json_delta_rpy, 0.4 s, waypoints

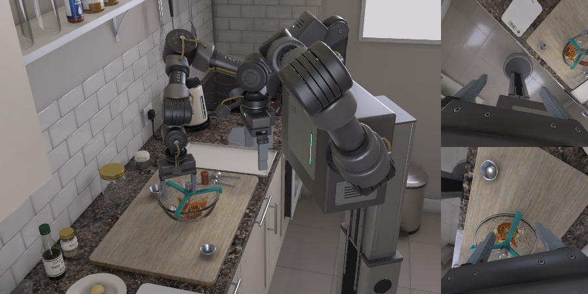R 472 -178 178, 1 -3 -100, 99 12 0, 84. L 302 138 464, 0 0 -100, 0 -100 0, 110. Base. Camera 578 1158 1063, -16 -86 -48, -98 21 -5

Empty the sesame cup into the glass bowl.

{"right": {"position": {"x": 9.1, "y": -61.7, "z": 8.1}, "rotation": {"roll": 1.8, "pitch": 0.1, "yaw": 46.9}}, "left": {"position": {"x": 0.3, "y": 0.1, "z": -0.2}, "rotation": {"roll": 0.1, "pitch": 0.0, "yaw": 0.0}}}
